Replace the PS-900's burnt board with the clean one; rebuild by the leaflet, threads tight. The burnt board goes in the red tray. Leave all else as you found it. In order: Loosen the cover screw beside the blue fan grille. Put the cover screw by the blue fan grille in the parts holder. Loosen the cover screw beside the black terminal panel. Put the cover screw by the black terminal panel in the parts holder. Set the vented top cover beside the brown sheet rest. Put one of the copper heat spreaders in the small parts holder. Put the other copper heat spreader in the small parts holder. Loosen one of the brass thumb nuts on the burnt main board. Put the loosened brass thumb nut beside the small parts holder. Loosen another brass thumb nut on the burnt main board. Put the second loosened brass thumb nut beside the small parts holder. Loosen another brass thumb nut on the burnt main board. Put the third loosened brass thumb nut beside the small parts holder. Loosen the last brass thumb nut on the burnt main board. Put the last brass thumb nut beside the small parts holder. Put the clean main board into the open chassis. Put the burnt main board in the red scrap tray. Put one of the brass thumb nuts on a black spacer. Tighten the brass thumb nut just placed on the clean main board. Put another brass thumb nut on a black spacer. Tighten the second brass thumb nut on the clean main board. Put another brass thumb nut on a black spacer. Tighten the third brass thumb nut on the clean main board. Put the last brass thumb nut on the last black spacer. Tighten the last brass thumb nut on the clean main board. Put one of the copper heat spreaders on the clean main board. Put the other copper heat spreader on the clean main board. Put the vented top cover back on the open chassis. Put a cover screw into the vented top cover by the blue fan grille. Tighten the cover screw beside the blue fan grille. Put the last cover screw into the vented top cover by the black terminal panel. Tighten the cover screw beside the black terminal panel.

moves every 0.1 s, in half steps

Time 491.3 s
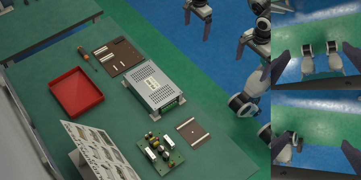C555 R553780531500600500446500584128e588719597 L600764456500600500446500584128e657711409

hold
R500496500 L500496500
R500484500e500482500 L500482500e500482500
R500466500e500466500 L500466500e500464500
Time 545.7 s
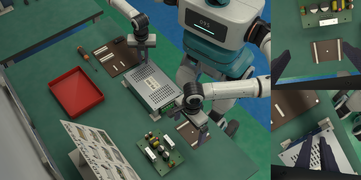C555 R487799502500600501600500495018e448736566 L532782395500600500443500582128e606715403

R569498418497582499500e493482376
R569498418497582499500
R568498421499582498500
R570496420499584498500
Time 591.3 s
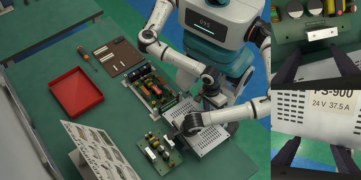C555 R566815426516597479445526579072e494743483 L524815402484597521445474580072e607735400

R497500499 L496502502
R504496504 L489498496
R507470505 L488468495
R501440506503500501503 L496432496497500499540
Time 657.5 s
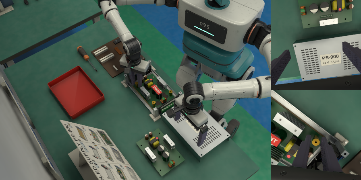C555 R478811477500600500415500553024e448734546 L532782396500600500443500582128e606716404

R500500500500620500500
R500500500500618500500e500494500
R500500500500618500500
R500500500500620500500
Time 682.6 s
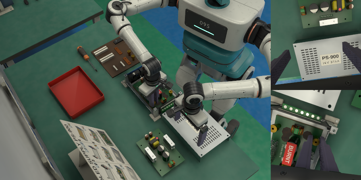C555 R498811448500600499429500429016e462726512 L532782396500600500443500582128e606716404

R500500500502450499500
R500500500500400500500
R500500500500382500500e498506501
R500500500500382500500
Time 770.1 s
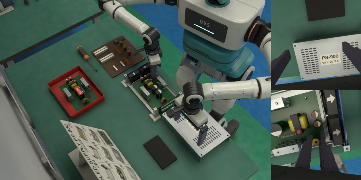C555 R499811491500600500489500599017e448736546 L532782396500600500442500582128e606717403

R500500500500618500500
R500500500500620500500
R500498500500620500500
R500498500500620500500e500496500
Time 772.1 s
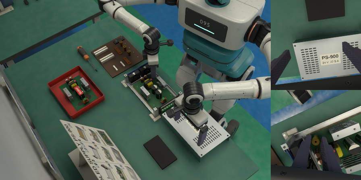C555 R499811491500600500516500401024e448737546 L532782396500600500442500582128e606717403

R498500501500380500500
R500500500500382500500
R500500500500382500500
R500500500500380500500e500492500
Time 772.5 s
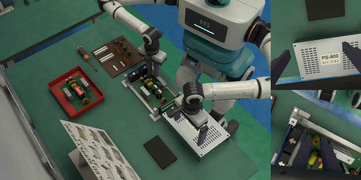C555 R498811491500600500587500451024e448737547 L532782396500600500442500582128e606717403

R500500500500380500500
R500500500500380500500
R500502500500382500500
R500500500500382500500
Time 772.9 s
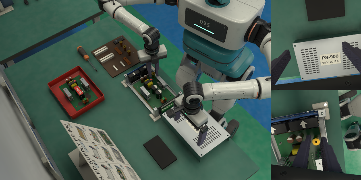C555 R498811491500600500596500527024e448736546 L532782396500600500443500582128e606717403

R500500500500380500500e499494503
R500500500500380500500
R500500500500382500500
R500500500500382500500e500494500
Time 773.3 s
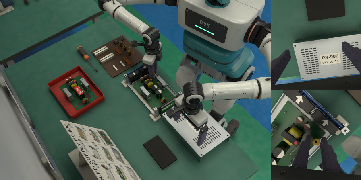C555 R499811491500600500528500596024e448736547 L532782396500600500442500582128e606717403

R500500500500380500500
R500500500500380500500
R500500500500382500500
R500500500500382500500e500494500
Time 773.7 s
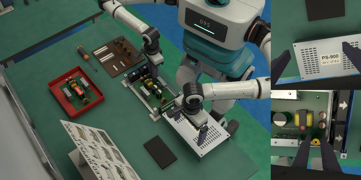C555 R498811491500600500452501588024e448735547 L532782396500600500442500582128e606717403

R500500500501380502500
R500500500501380502500
R500500500500382500500
R500500500500382500500e500494500
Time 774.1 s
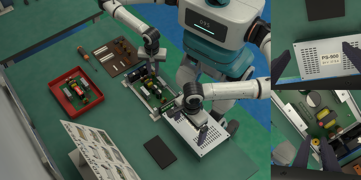C555 R498811491500600500401500517024e448735546 L532782396500600500442500582128e606717403

R500500500500380500500
R500500500500388500476
R500500500500430500500
hold
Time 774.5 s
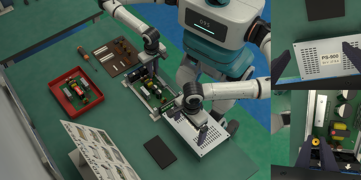C555 R499811491500600500417500444017e448734547 L532782396500600500442500582128e606717403

R500500500500496500500
hold
hold
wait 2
R500500500500550500500
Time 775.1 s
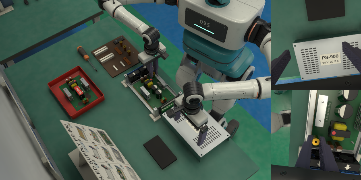C555 R499811491500600500415500447017e448734547 L532782396500600500442500582128e606717403

R500500500500600500500e499498503
R500500500500618500500
R500500500500618500500
R500500500500620500500
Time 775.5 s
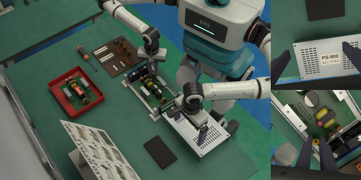C555 R499811491500600500405500532017e448735547 L532782396500600500442500582128e606717403

R500500500500620500500e501496497
R500500500500620500500
R500500500500618500500
R500500500500618500500
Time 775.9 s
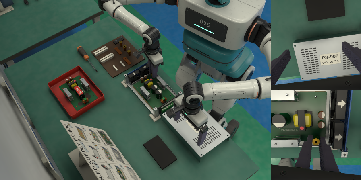C555 R499811491500600500466500594017e448735546 L532782396500600500443500582128e606716403

R500498500500620500500e500498500
R500498500500620500500
R500498500500620500500
R500498500500620500500
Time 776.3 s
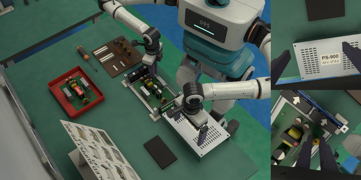C555 R499811491500600500553500585017e448736546 L532782396500600500442500582128e606717403

R500498500499618498500e501498502 L500500500
R500498500499618498500
R500498500500620500500
R500498500500620500500e500500500
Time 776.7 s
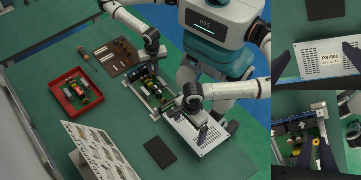C555 R499811491500600500599500511017e448736546 L532782396500600500443500582128e606717403

R500498500500620500500
R500498500500620500500
R500498500500618500500
R500498500500618500500e500498500
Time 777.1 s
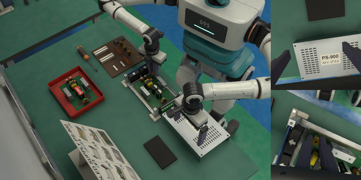C555 R499811491500600500578500438017e448737546 L532782396500600500442500582128e606717403

R500498500500620500500
R500498500500620500500
R500498500500620500500
R500498500500620500500e500498500
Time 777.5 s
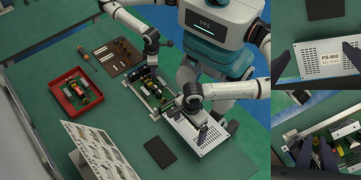C555 R499811491500600500488500401017e448738546 L532782396500600500442500582128e606717403

R500498500500602500510
R500498500500518500507
R500498500500430500500
R500498500500388500500e500496500
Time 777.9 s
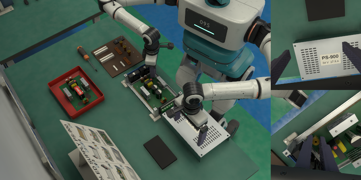C555 R499811491500600500483500401017e448738546 L532782396500600500442500582128e606717403

R500498500500382500500
R500500500500382500500e500496500
R500500500500380500500
R500500500500380500500
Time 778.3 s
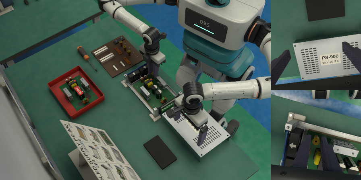C555 R498811491500600500566500425024e448737546 L532782396500600500442500582128e606717403

R500502500500380500500e499496503
R500500500500380500500
R500500500500382500500
R500500500500382500500e499494503
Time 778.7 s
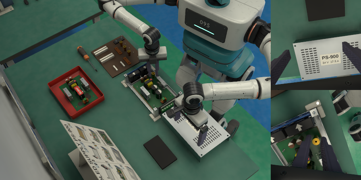C555 R498811491500600500599500516024e448736546 L532782396500600500442500582128e606717403

R500500500500380500500
R500498500500380500500
R500500500500382500500
R500500500500382500500e499494503
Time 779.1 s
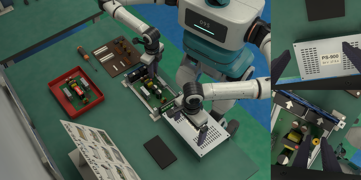C555 R499811491500600499549501587024e448736547 L532782396500600500442500582128e606717403

R500500500500380500500
R500500500500380500500
R500500500501382502500
R500500500501382502500e500494496
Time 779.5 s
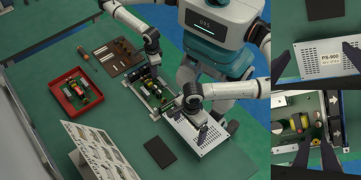C555 R499811491500600499462500592024e448736547 L532782396500600500443500582128e606717403

R500500500500380500500
R500500500500380500500
R500502500500382500500
R500500500501382502500e499494498
